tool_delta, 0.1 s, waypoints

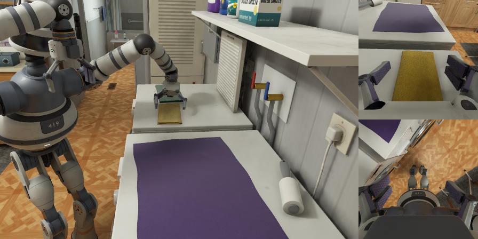R -338 276 782, 0 100 0, -62 0 -78, 120. L -29 475 1094, 1 49 -87, -99 -9 -6, 120. Camera 1375, 1 44 90, 100 -3 0

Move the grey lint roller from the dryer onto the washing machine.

R500500500500500500501 L498499503500500500500
